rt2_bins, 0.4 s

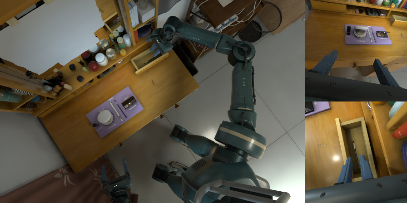R 499 -458 84, 22 35 -91, 84 -54 0, 19. L 432 113 135, 58 -57 -58, -71 -71 -1, 86. Base. Camera 358 -130 1097, 4 -10 -99, -91 -43 1

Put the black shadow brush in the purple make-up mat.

0 125 126 119 143 127 127 215 128 128 128 128 128 128 55 128 128 128
